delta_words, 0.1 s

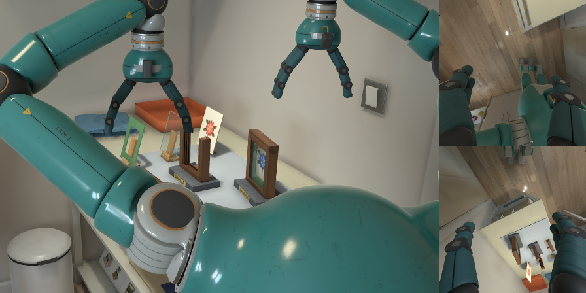R 203 284 1079, 0 100 0, -99 0 -10, 126, tips 0 -75 146, 12 74 147, -12 74 147. L -121 335 964, 0 100 0, 99 0 10, 126, tips 0 75 145, 12 -74 147, -12 -74 147. Base. Camera 1547, 1 36 93, 100 -4 0

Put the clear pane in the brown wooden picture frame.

R right 0 L right 0 B503519484
